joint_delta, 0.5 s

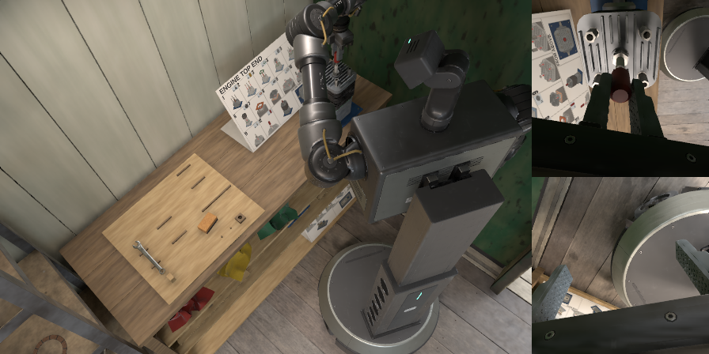R joints 17 28 -123 58 0 -25 -136, 106 -322 537, 0 0 -100, -97 26 0, 110. L joints 113 -8 -120 62 -71 35 -98, 603 17 1187, 0 0 -100, -98 -21 0, 19. Torso joints 889. Base. Camera -494 492 2332, 52 -7 -85, -28 -96 -9

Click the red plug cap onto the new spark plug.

R500500500500500500500500 L465504497508521464513494
